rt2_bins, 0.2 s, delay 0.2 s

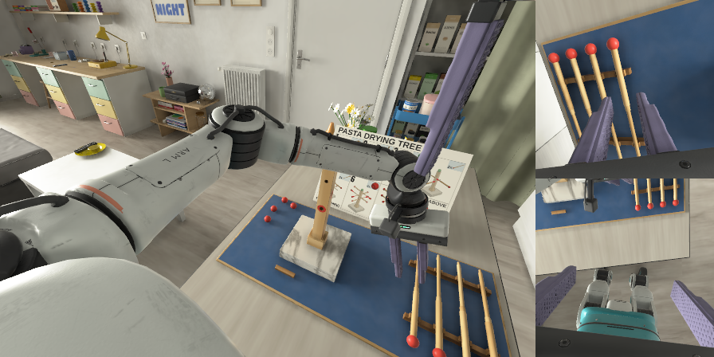R 372 22 509, 0 0 -100, 0 -100 0, 128. L 572 55 145, 9 -32 -94, -18 93 -33, 32. Base. Head 45 36. Camera 132 62 625, 57 57 -59, 71 -71 0

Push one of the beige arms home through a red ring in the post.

0 128 128 128 128 128 128 0 129 124 117 126 127 132 191 128 128 128 128 128
